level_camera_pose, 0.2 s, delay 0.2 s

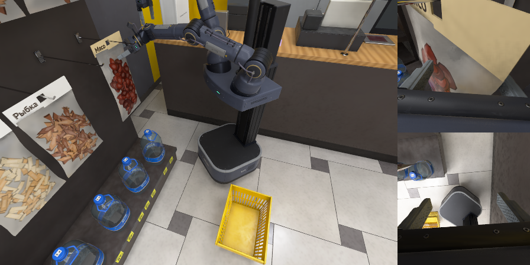R -334 341 1331, 0 100 0, 32 0 95, 110. L -468 428 1034, -83 34 -43, -46 0 89, 100. Camera 1492, -2 72 69, 100 2 0
R417585583500600500532500595110 L383607508417534457454500589100

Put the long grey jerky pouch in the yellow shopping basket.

R416585583 L383607508417534456454500589055
